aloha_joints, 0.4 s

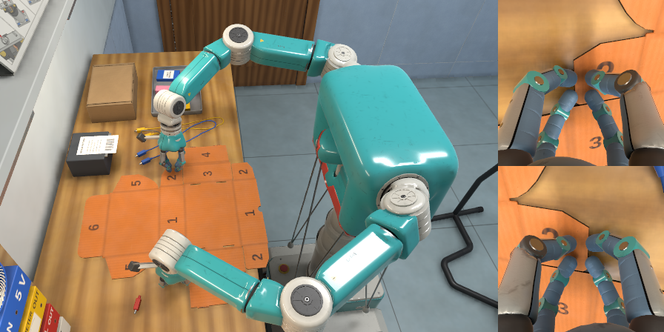R joints 94 39 -92 70 -69 64 -1, 578 -117 15, 6 24 -97, -69 -69 -22, 17, tips 0 -15 123, 16 0 123, 0 15 123, -15 0 123. L joints 76 54 -66 76 -83 77 -9, 572 246 15, 6 -25 -97, 70 -68 22, 15, tips 0 15 123, 14 0 123, 0 -14 123, -15 0 123. Torso joints 375. Base. Camera 474 725 958, -10 -65 -75, -99 12 3
[1.321, 0.936, -1.157, 1.329, -1.457, 1.352, -0.150, 0.12, 0.000, 0.015, 0.123, 0.014, 0.000, 0.123, 0.000, -0.014, 0.123, -0.015, 0.000, 0.123, 1.646, 0.687, -1.605, 1.227, -1.205, 1.111, -0.019, 0.13, 0.000, -0.015, 0.123, 0.016, 0.000, 0.123, 0.000, 0.015, 0.123, -0.015, 0.000, 0.123, 0.375, 0.000, 0.000, 0.000]

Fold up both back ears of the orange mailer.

[1.199, 0.966, -1.029, 1.280, -1.277, 1.272, -0.323, 0.15, 0.000, 0.014, 0.124, 0.015, 0.000, 0.123, 0.000, -0.017, 0.124, -0.015, 0.000, 0.123, 1.502, 0.778, -1.463, 1.255, -1.085, 0.999, -0.187, 0.18, 0.000, -0.015, 0.123, 0.015, 0.000, 0.123, 0.000, 0.022, 0.126, -0.015, 0.000, 0.123, 0.375, 0.000, 0.000, 0.000]
